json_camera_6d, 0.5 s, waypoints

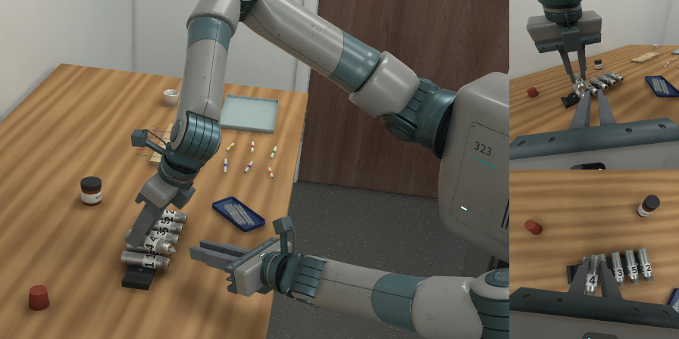R -216 122 1413, -45 68 57, 40 -41 82, 24. L -98 149 1389, -76 -12 64, 64 -33 70, 16. Camera 876, 8 -87 -48
{"right": {"position": [-0.216, 0.122, 1.413], "rotation": [-0.795, -0.600, 0.088, 0.403, -0.414, 0.816], "gripper": 0.024}, "left": {"position": [-0.098, 0.149, 1.389], "rotation": [-0.127, -0.934, -0.333, 0.636, -0.335, 0.695], "gripper": 0.016}}

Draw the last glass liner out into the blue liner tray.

{"right": {"position": [-0.203, 0.097, 1.461], "rotation": [-0.664, -0.695, 0.274, 0.635, -0.331, 0.697], "gripper": 0.000}, "left": {"position": [-0.136, 0.130, 1.415], "rotation": [-0.127, -0.934, -0.333, 0.636, -0.334, 0.696], "gripper": 0.016}}
